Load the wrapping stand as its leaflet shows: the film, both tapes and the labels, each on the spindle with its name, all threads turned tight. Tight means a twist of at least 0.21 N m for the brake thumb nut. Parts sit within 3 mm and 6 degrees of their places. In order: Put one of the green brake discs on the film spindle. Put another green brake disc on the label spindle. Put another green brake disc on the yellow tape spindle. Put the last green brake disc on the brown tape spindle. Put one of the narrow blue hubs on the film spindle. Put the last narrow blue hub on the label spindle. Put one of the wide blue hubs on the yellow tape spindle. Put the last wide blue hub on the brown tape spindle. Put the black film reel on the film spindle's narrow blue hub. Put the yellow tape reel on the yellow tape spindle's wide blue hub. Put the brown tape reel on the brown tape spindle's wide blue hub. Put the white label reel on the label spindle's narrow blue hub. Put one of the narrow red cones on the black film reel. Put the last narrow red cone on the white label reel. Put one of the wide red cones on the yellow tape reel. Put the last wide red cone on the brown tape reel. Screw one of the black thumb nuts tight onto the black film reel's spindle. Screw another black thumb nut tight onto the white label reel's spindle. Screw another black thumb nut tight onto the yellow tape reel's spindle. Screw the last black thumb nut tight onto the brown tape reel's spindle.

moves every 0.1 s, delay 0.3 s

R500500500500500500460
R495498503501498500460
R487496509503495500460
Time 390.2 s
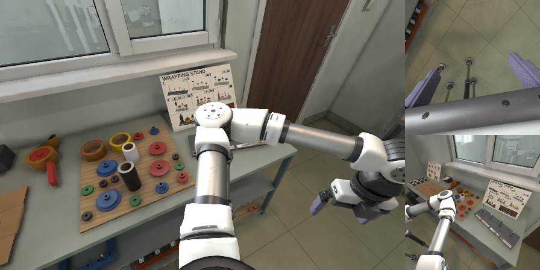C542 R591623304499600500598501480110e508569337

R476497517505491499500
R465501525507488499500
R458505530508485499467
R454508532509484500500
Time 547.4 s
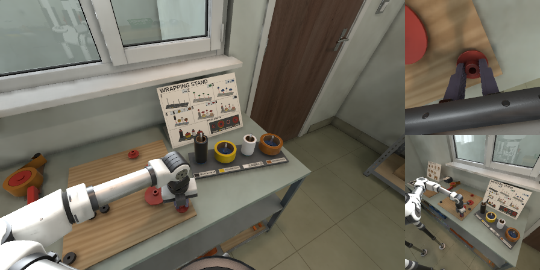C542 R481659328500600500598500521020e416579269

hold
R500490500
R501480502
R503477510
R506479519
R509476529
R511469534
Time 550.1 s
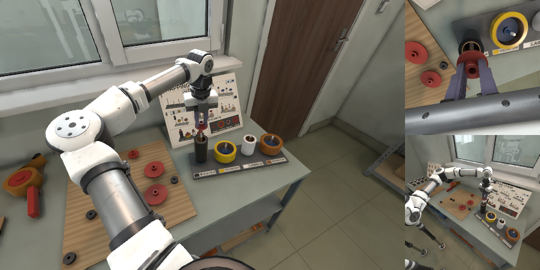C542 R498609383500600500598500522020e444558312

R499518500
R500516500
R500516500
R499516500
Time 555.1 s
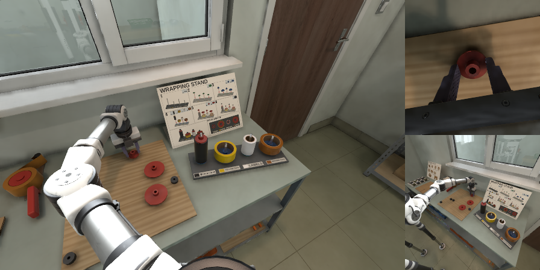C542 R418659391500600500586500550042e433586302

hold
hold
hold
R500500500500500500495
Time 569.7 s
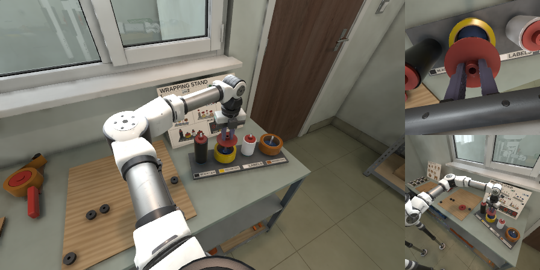C542 R525629389499600500598501521020e461568326

R500508500
R500516499500500499500
R500520499
R499517500
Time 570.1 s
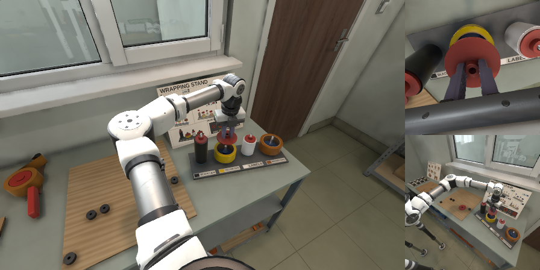C542 R525630389499600500598501521020e461568326

R500515500
R500515500
R500515500
R500515500
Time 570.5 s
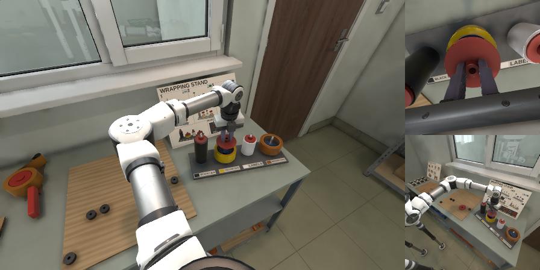C542 R525637389500600500598500521020e460572326

R500515500
R500514500500500500518
R500509500
hold
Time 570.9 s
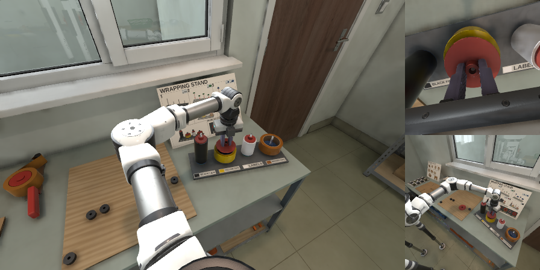C542 R525643389500600500598500521020e460575326

hold
hold
hold
hold
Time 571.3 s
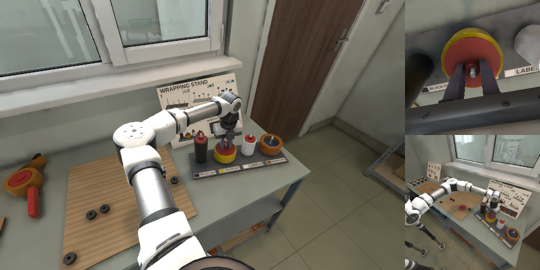C542 R525646389500600500598500521037e461576326

hold
R500488500
R500476500500500500503
R499471496
R497478490
R492486480
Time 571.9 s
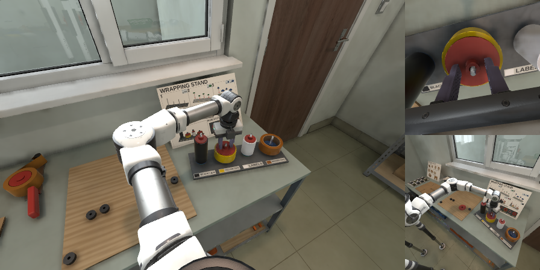C542 R525642389500600500598500521038e460574326

R486492471
R478496461
R472498457
R467502456
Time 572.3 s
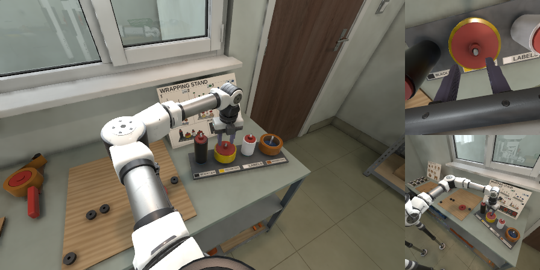C542 R522635382500600500598500521041e454570322

R464505458
R460508461499500501500
R458509464
R456511467
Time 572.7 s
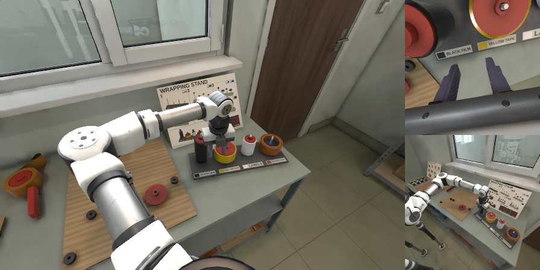C542 R510635365501600501598499521041e439569309

R455512469
R452513473
R451514476
R450514479
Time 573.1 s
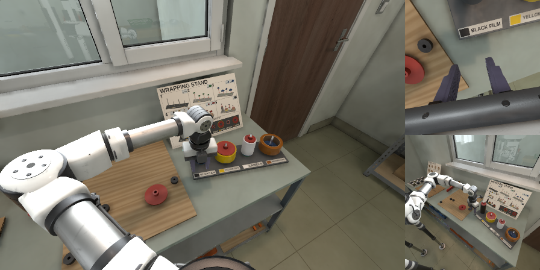C542 R493639351500600500598500521041e426569291

R449514483
R448514487e487509458
R450512491
R458510496
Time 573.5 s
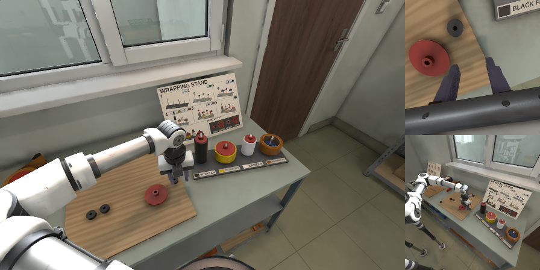C542 R473645342500600500598500521041e418571272

R468507499
R482504500
hold
hold
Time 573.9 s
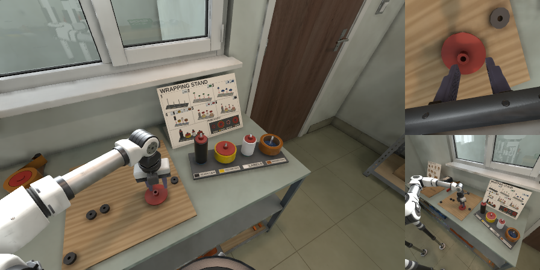C542 R457649340501600500598499521041e415574261

hold
hold
R501507500501500501500
R502515499
R501519499
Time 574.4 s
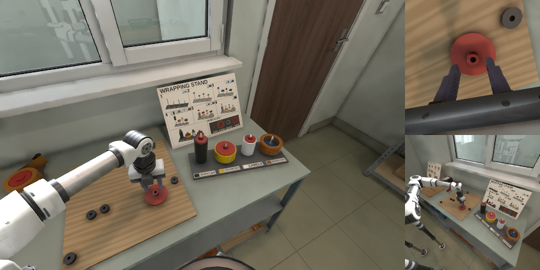C542 R455649340500600500598500521041e415574260

R500518500
R500516500
R500513500
R500508500
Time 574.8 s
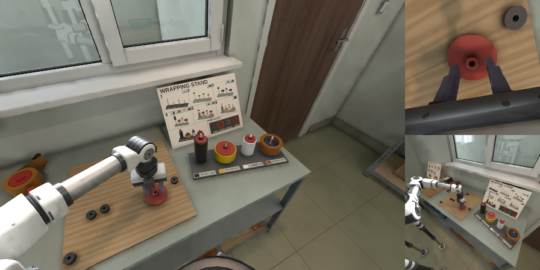C542 R455656339500600500598500521041e415577261

hold
hold
R500500500500500500495
hold
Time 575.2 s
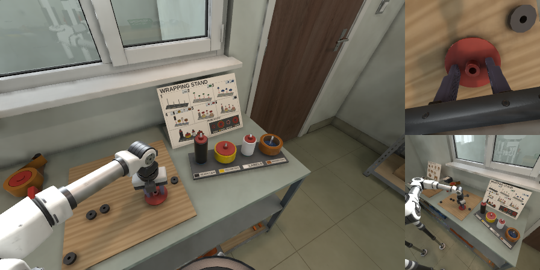C542 R455659339500600501598500521041e415579261

R500500500
hold
R500500500500500500495
hold
R500500500500500500495
hold
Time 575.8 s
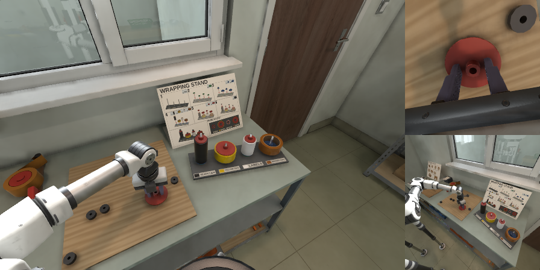C542 R455659339500600500598500521031e415579261

R500500500500500500495
hold
R500500500500500500495
hold
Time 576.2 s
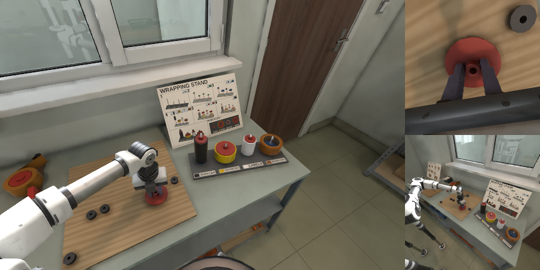C542 R455659339500600500598500521022e415579261

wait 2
R501489500500500500505
R504478500
R513475502
R525480504
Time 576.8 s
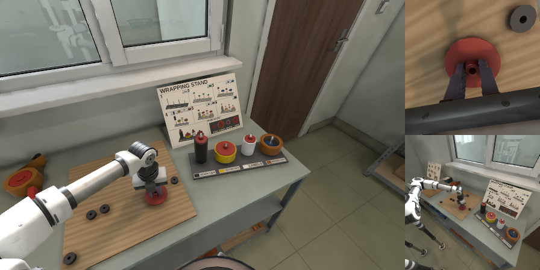C542 R455659339500600500598500521021e415578261

R539483507
R548483508e509497534
R552484510
R554486511500500499500
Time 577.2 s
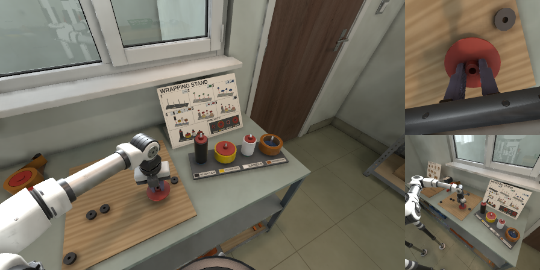C542 R462650341499600501598500521021e416573266

R554487512
R554487512
R554488513
R553488514
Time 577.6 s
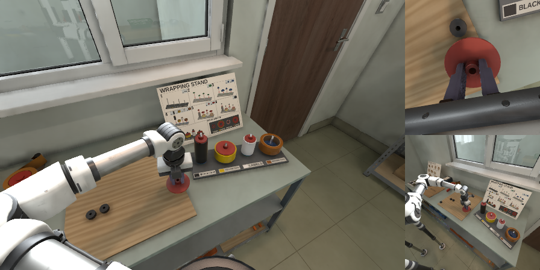C542 R483644345500600500598500521021e421572283

R553489515
R553489516
R553489517
R553490519500500499500
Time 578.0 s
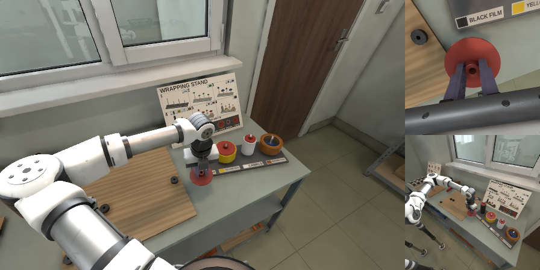C542 R504639350499600500598501521021e432569301

R552491519
R552491520e543503534
R551491522e545502531
R551493524
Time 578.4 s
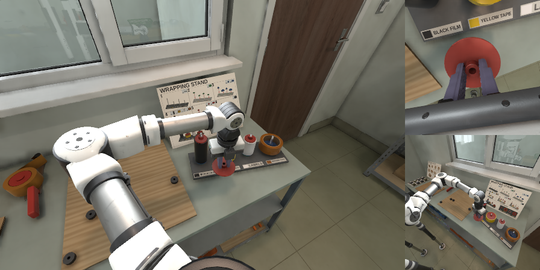C542 R525635358500600500598500521021e448568317

R549493526
R549493527
R547494530
R546495533
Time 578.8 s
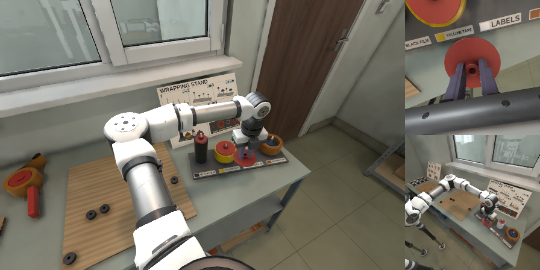C542 R545632367500600500598500521021e467568329

R543497536
R540498538
R536499542
R531500544500500499500
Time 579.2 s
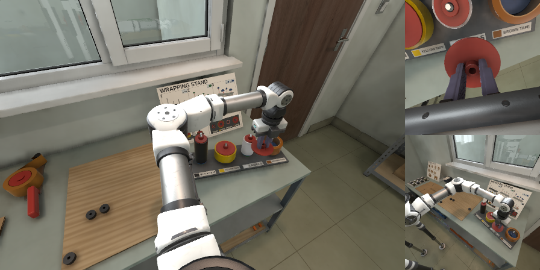C542 R564630379500600500598500522021e488569336

R523502539
R514503530
R506502517
R501500508
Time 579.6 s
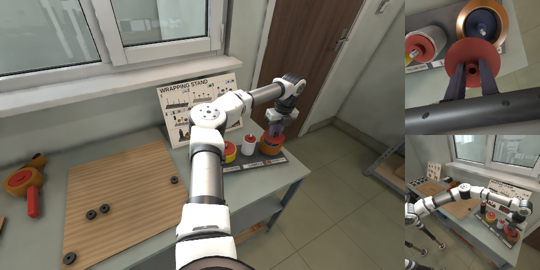C542 R578630395500600499598500522021e512571337

hold
hold
hold
R498507501
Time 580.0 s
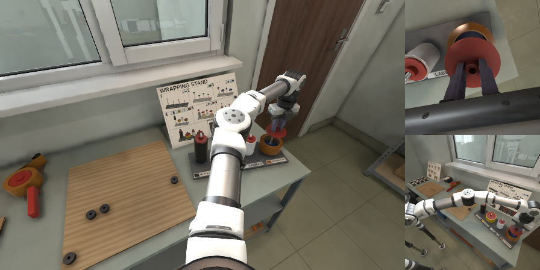C542 R581630401500600500598500522021e518572336

R497514502
R498518502
R499516501
R500514500501500500500
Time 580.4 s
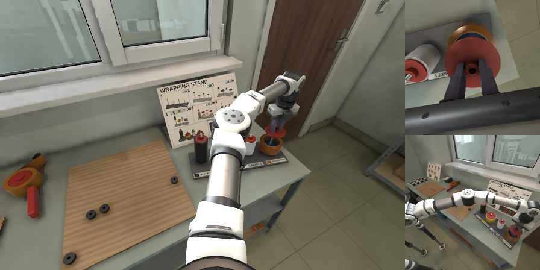C542 R580633402500600500598500521021e518573337

R500514500
R500514500
R500515500
R499515501
